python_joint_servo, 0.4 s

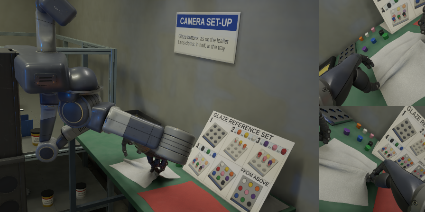R joints 43 75 -115 120 25 -72 95, 418 -99 47, 2 8 -100, 100 0 2, 0, tips 12 60 118, 22 42 123, 6 67 123, -10 43 56, -22 42 51. L joints -17 1 -2 120 -9 -83 19, 419 103 47, 3 -8 -100, -100 0 -3, 52, tips 15 -13 124, 23 -80 125, 6 -80 125, -10 -40 66, -21 -39 59. Torso joints 608. Base. Camera -177 -1061 627, 51 82 -26, 85 -52 6
right.servo_j([0.758, 1.309, -2.002, 2.094, 0.430, -1.257, 1.656])
right.gripper.move(0.000)
right.move_thumb(0.012, 0.060, 0.118)
right.move_index(0.022, 0.042, 0.123)
right.move_middle(0.006, 0.067, 0.123)
right.move_ring(-0.010, 0.043, 0.056)
right.move_little(-0.022, 0.042, 0.051)
left.servo_j([-0.303, 0.011, -0.033, 2.101, -0.151, -1.445, 0.333])
left.gripper.move(0.052)
left.move_thumb(0.015, -0.013, 0.124)
left.move_index(0.023, -0.080, 0.125)
left.move_middle(0.006, -0.080, 0.125)
left.move_ring(-0.010, -0.040, 0.066)
left.move_little(-0.021, -0.039, 0.059)
torso.move(0.608)
base.move(0.000, 0.000, 0.000)

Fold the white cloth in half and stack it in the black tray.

right.servo_j([0.766, 1.312, -2.003, 2.096, 0.431, -1.252, 1.653])
right.move_thumb(0.020, 0.085, 0.101)
right.move_index(0.016, 0.027, 0.114)
right.move_middle(0.005, 0.056, 0.118)
right.move_ring(-0.010, 0.042, 0.056)
right.move_little(-0.021, 0.041, 0.052)
left.servo_j([-0.312, -0.009, -0.043, 2.117, -0.164, -1.445, 0.349])
left.gripper.move(0.030)
left.move_thumb(0.015, -0.025, 0.124)
left.move_index(0.023, -0.068, 0.125)
left.move_middle(0.006, -0.068, 0.125)
